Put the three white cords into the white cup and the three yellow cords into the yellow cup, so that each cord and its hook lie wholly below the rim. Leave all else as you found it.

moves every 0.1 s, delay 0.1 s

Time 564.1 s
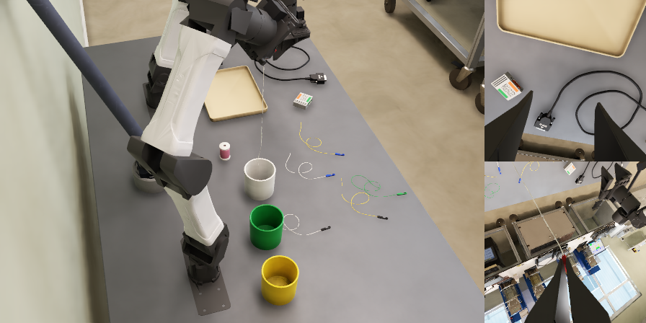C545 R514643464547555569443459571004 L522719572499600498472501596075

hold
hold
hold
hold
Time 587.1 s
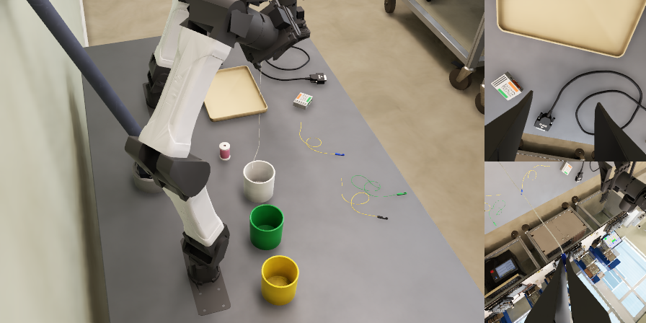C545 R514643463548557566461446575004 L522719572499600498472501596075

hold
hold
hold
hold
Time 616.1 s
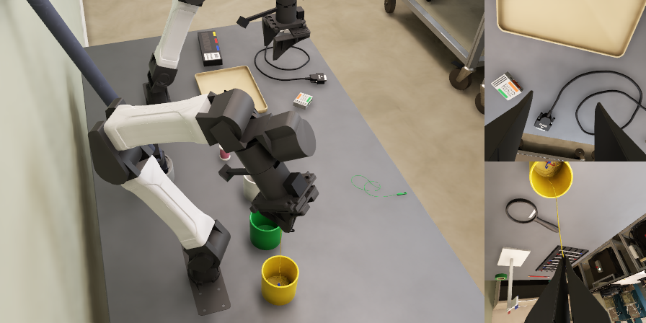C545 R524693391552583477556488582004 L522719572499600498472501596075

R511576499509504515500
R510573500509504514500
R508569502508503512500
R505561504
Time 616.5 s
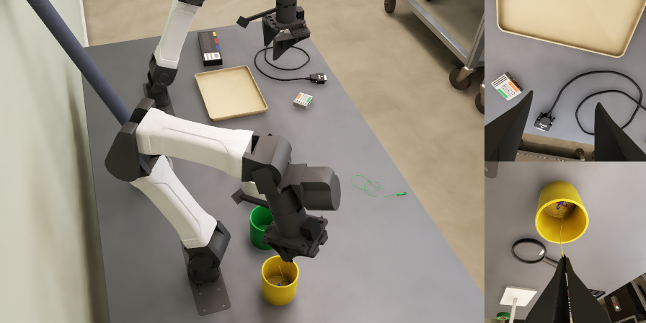C545 R525719392530594485561494579004 L522719572499600498472501596075

R502552507503501502500
R499540508502501499500
R498530508501500498500
R500518505
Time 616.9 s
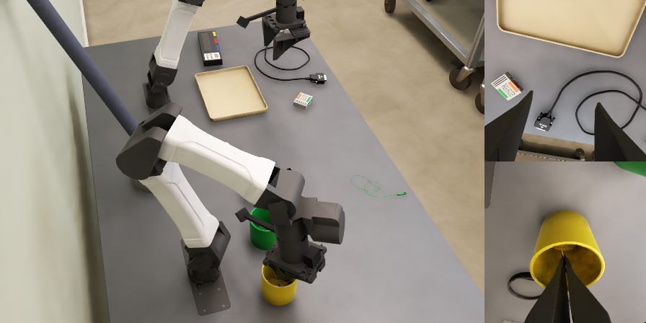C545 R522735394521597489562496579004 L522719572499600498472501596075

R503509504500500497500
hold
R505501502
hold
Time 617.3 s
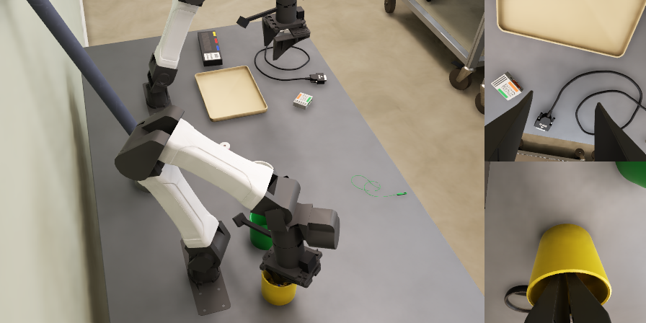C545 R522738394522597489561495579004 L522719572499600498472501596075

hold
R502501502501500498510
R502501502501500498509
hold
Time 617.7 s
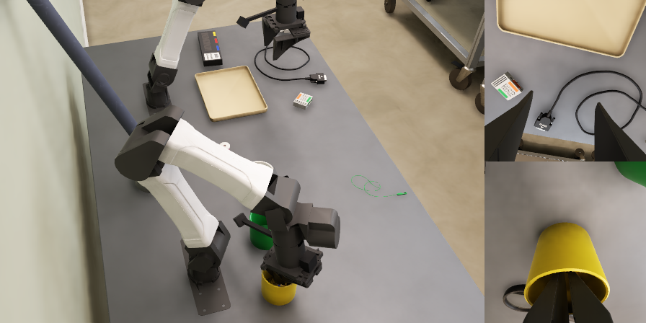C545 R522738394522597489561495579013 L522719572499600498472501596075

hold
R499499503501500500500
R494490504502500502500
R489479506502500504500
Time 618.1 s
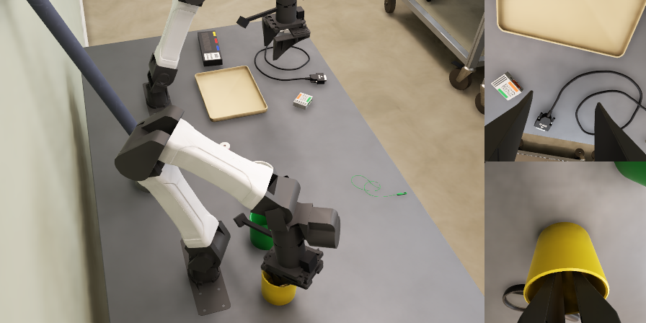C545 R522738394522597489562495579013 L522719572499600498472501596075

R487463507503501505500
R491449508504502505523
R497440514506504506500
R505438522508505508534
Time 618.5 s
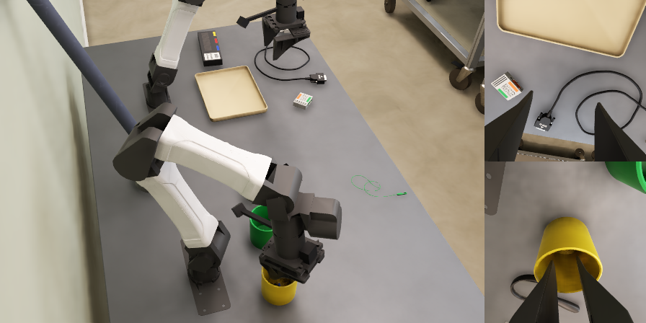C545 R522726395520597489562495578036 L522719572499600498472501596075

R517444533510505510500
R527453541510504510517
R532461544510503510500
R531468543508502509500
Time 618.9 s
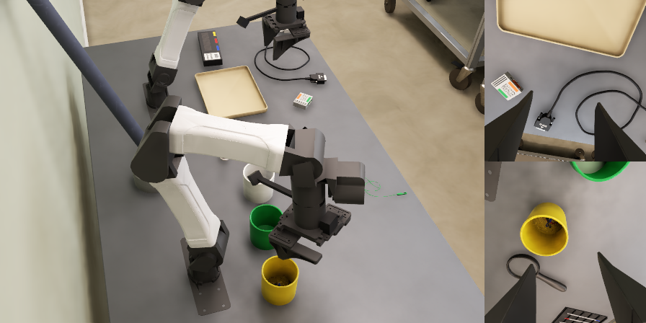C545 R531711404515599496562494578075 L522719572499600498472501596075

R528474536506501506500
R521480528504500504500
R511487518
R503493510502501502500
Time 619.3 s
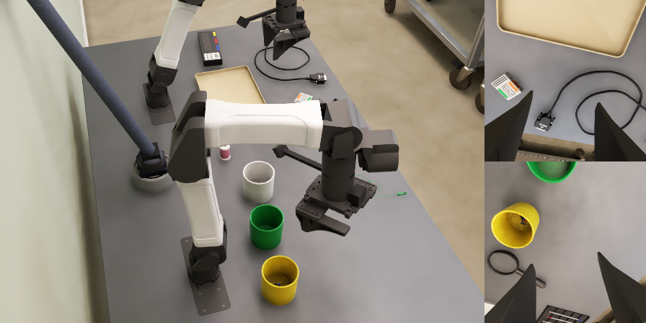C545 R539704412513599500561493579075 L522719572499600498472501596075

hold
hold
hold
R500498504
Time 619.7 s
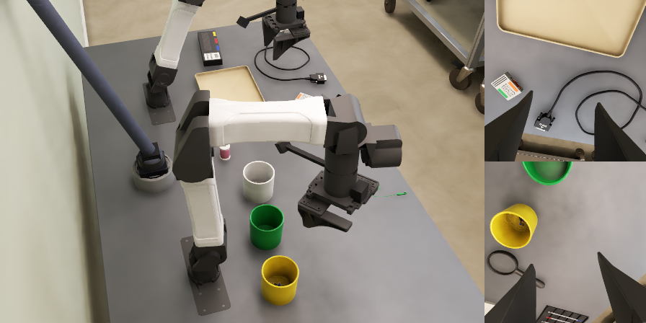C545 R539704413511599500562493578075 L522719572499600498472501596075

hold
hold
hold
hold
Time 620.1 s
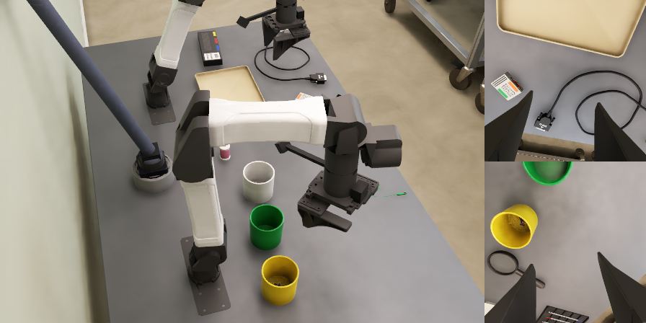C545 R539704413511599500562493578075 L522719572499600498472501596075

hold
hold
hold
hold
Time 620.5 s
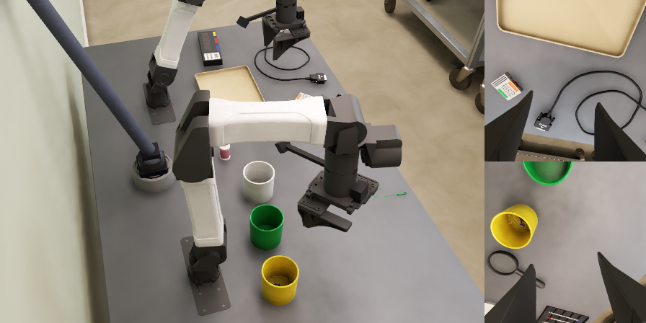C545 R539704413511599500562493578075 L522719572499600498472501596075

done
